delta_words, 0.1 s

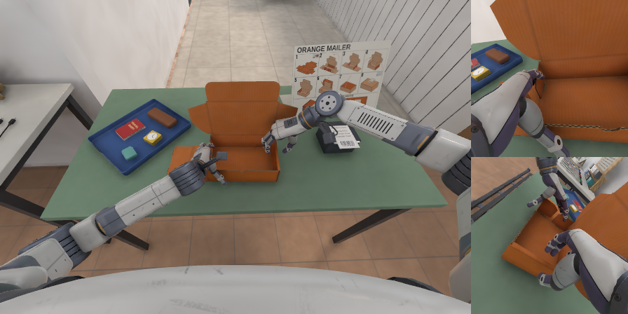R 146 530 410, -7 100 0, -100 -7 4, 43, tips 15 18 124, 24 76 125, 7 76 125, -10 40 66, -22 39 60. L -61 580 383, 44 87 23, 34 7 -94, 96, tips 15 33 110, 21 -123 113, 0 -124 114, -13 -124 111, -29 -119 90. Base. Head 0 55. Camera 1404, 0 81 58, 100 0 0

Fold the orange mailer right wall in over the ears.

R down 1 away 1 tipaway 0t500500500i500500500m499500500r500500500l500500500 L left 1 down 3 away 1 tipnear 1 cw 1 tipleft 3t500500500i482491489m517533505r500500499l500499499 B500500500
